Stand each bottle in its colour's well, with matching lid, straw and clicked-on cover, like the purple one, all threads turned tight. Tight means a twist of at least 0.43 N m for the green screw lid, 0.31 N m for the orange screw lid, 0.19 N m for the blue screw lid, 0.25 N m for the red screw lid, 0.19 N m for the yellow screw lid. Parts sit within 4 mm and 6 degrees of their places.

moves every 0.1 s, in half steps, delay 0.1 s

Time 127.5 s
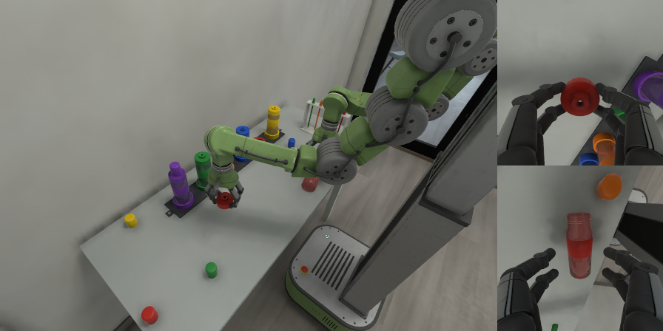C543 R574664430492599485588500453072t519456647i518543647m482544646r482456647e656601437 L483664381500600500405500530042t518529646i518471646m482474646r482526646e559605366

Li502540481m502535485r502466485
Li502540481m502535485r502466485
Li502540482m502535486r502466486
R503508502 Li502540482m502535486r502466486
R505524503 Li502540482m502535485r502466486
R505546503502500501500 Li502540482m502535485r502466486
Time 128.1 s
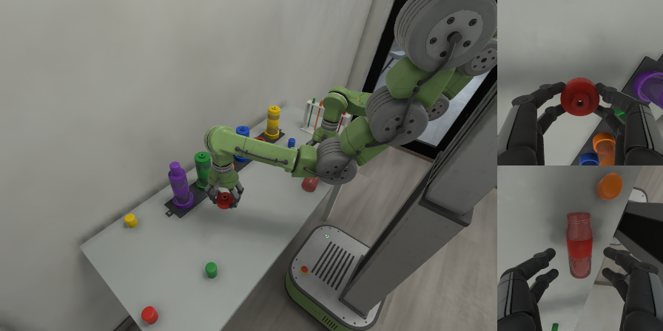C543 R574664430492598484588499453072t519456647i518543647m482544646r482456647e656601437 L483664381500600500405500530042t518529646i518471646m482473646r482526646e559605366

R503568502 Li502540482m502535485r502466486
R503570502 Li502540482m502535485r502466486
R503552502 Li502540482m502535485r502466486
R503528499 Li502540482m502535485r502466486
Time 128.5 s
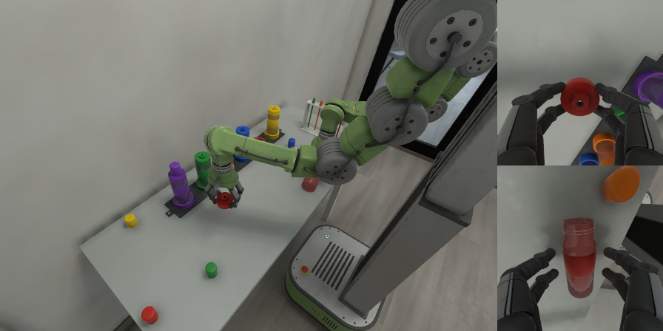C543 R574677431492599485588500453072t519456647i518543647m482544646r482456647e655603437 L483664381500600500405500530042t518529646i518471646m482473646r482526646e559605366

Li502540482m502535485r502466486
Li502540482m502535485r502466486
Li502540482m502535485r502466486
Li502540482m502535485r502466486
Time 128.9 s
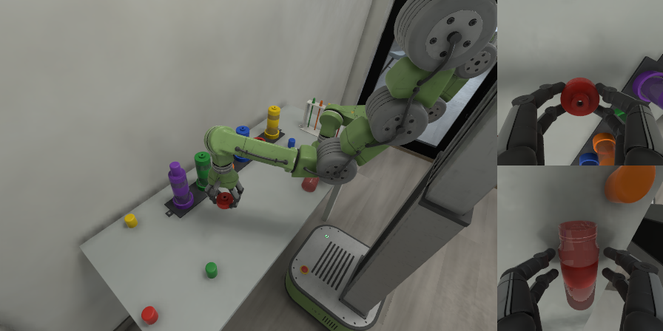C543 R574680431492599485588500453072t519456647i518543647m482544646r482456647e655604437 L483664381500600500405500530042t518529646i518471646m482473646r482526646e559605366

Li502540482m502535485r502466486
R502500501t500503500i500497500m500497500r500502500 L502498501i502540482m502535485r502466486
R502502501t500508500i500492500m500491500r500508500 L504492509500496500500i502540482m502535485r502466486
R503502499t500512500i500488500m500488500r500511500 L504484521500490500500i502540482m502535485r502466486
R503502499t500512500i500488500m500488500r500512500 L505472540500480500500i502540482m502535485r502466486
Rt500503499i500496499m500496499r500504499 L505462557500472500500i502540482m502535485r502466486
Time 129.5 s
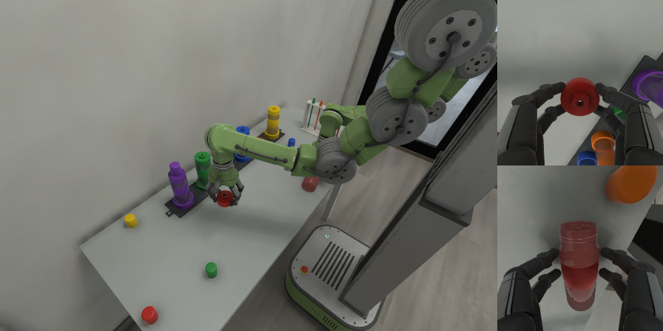C543 R574681431492599485588500453061t519461647i518539647m482538646r482460647e655604437 L483663383500600500404500528042t518529646i518471646m482473646r482526646e559605366

Rt500512497i500481496m500481496r500518496 L507456570500468500500i502540482m502535485r502466486
R502498501t500523493i500466489m500466489r500533489 L508452576500466500500i502540482m502535485r502466486
R502484501t500529490i500459484m500459484r500541484 L507450577500464500500i502540481m502535485r502466486
R500466500501500503500i500461484 L507450577500462500500i502540481m502535485r502466486
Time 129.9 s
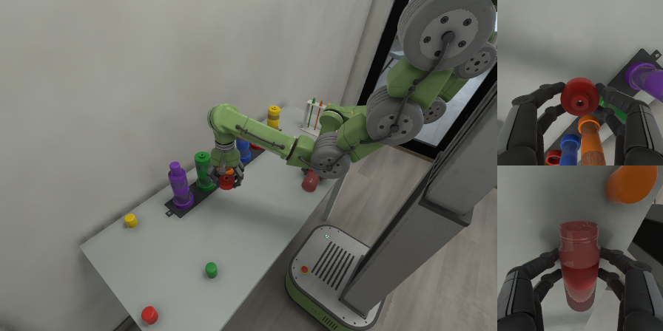C543 R574681431492599485588500453050t519466646i518533646m482533646r482465646e655604437 L485654397499600500400499505042t518529646i518471646m482473646r482526646e556604371

R494442503505494507500m500461484 L507450577501462498500i502540481m502535485r502466486
R483426511511486513500i500461484 L510452577501464498500i502540481m502535485r502466486
R462430523525474525500 L510450577502464501500i502540481m502535485r502466486
R445448533538462535500 L511452579502464501500i502540481m502535485r502466486
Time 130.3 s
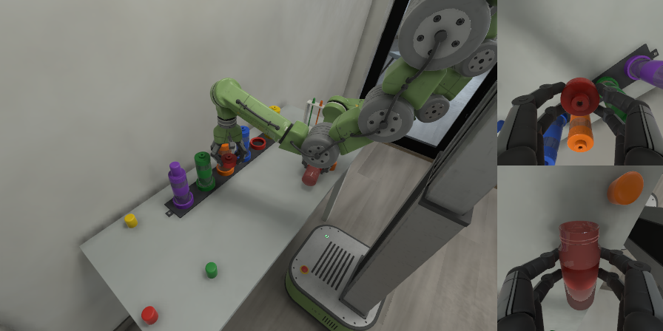C543 R573672432489599487590505456049t519467646i518533646m482532646r482466646e657602437 L486645412500600500402500481042t518529646i518471646m482473646r482526646e552600378

R437460539547458535500 L514456578501464498500i502540481m502535485r502466486
R435464539550458534500 L517458580501464498500i502540481m502535485r502466486
R435466539553458532500 L522462581500464500500i502540481m502535485r502466486
R437466540557460529500 L525466583500464500500i502540481m502535485r502466486
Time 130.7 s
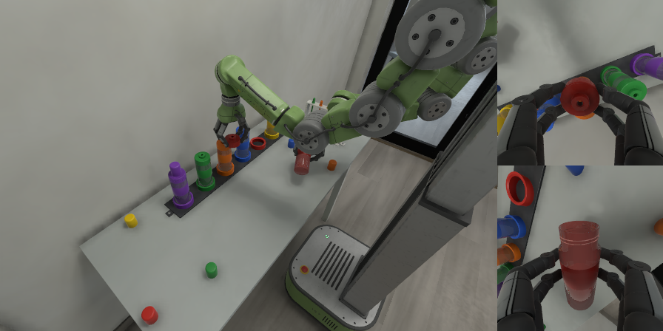C543 R559660441464593512593537491049t519467646i518533646m482532646r482466646e659602438 L489635430500600500412500453042t518529646i518471646m482473646r482526646e547596386

R439468544560464524500 L531470581500464500500i502540481m502535485r502466486
R439470548563466523500 L533474580502464501500i502540481m502535485r502466486
R442476555566468521500 L538480580503462499500i502540481m502535485r502466486
R448482560568472517500 L540482580503462499500i502540481m502535485r502466486
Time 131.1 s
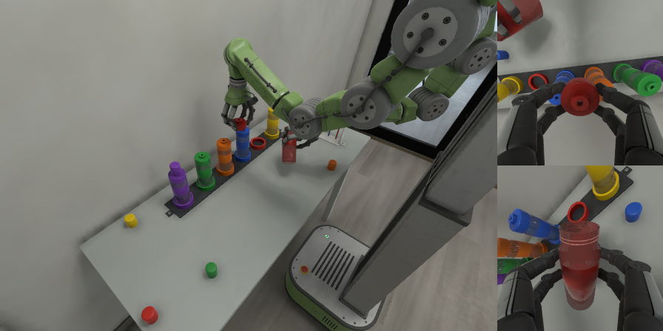C543 R545653451443574535581547534049t519467646i518533646m482532646r482466646e658603439 L494629448500600499428499431042t518529646i518471646m482473646r482526646e546591396

R454492566570478514500 L545486580500464500500i502540481m502535485r502466486
R458500573571482512500 L548490579500464500500i502540481m502535485r502466486
R454510571573486508500 L550494576500464500500i502540481m502535485r502466486
R447514567571490508500 L551496574503464499500i502540481m502535485r502466486
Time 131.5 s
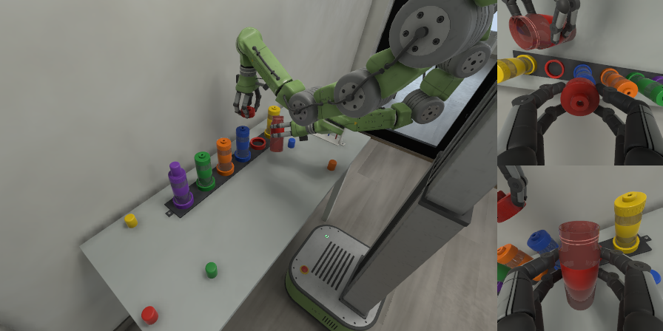C543 R534650465429545554569529567049t519467646i518533646m482532646r482466646e654605438 L503626465500600499449499414042t518529646i518471646m482473646r482526646e547587407

R438514562554492505500 L546498569503466499500i502540481m502535485r502466486
R435514560536496502500 L541498562502468501500i502540481m502535485r502466486
R449512547 L532498545502476501500i502540481m502535485r502466486
R466508532504500500500 L523496529502484501500i502540481m502535485r502466486
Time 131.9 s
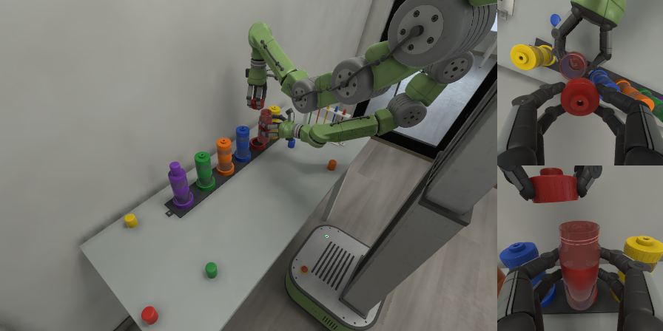C543 R521652479424519562564502577049t519467646i518533646m482532646r482466646e639608437 L513626480500600499471499404042t518529646i518471646m482473646r482526646e550583416

R485504515 L512496511i502540481m502535485r502466486
R498500503 Li502540481m502535485r502466486
L503498495501500498500i502540481m502535485r502466486
Li502540481m502535485r502466486
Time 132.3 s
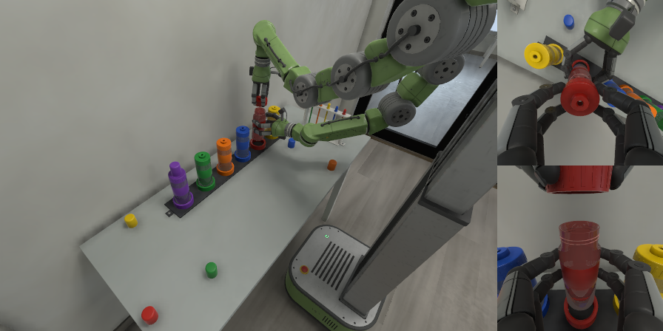C543 R517653484424518563564500577049t519467646i518533646m482532646r482466646e634608438 L516626485500600500478500402042t518529646i518471646m482473646r482526646e551582418

Li502540481m502535485r502466486
Li502540481m502535485r502466486
Li502540481m502535485r502466486
Li502540481m502535485r502466486
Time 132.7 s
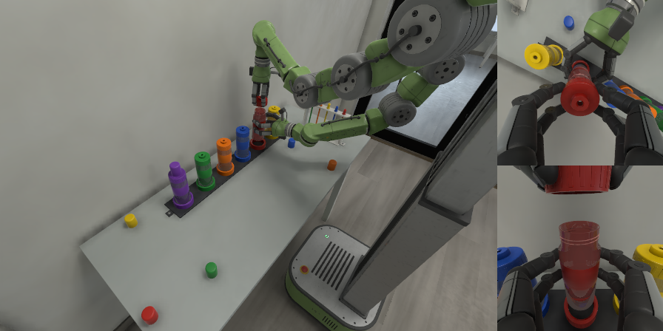C543 R517653484424518563564500577049t519467646i518533646m482532646r482466646e634608438 L516626484500600500478500402042t518529646i518471646m482473646r482526646e551581418

L500498496i502540481m502535485r502466486
Li502540481m502535485r502466486
Li502540481m502535485r502466486
L501498498i502540481m502535485r502466486
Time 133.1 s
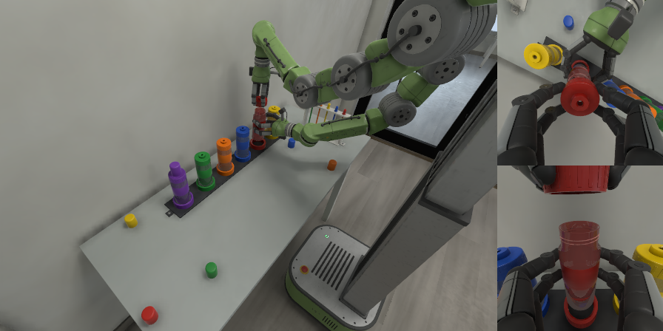C543 R517653484424518563564500577049t519467646i518533646m482532646r482466646e634608438 L516626484500600500478500402042t518529646i518471646m482473646r482526646e551582418

Li502540481m502535485r502466486
R501500498 L501500498500494500500i502540481m502535485r502466486
R501506498501500498500 L503508499500482500500i502540481m502535485r502466486
R502514497 L504518497499460502500i502540481m502535485r502466486
R502522497500500496500 L504532497499436502500i502540481m502535485r502466486
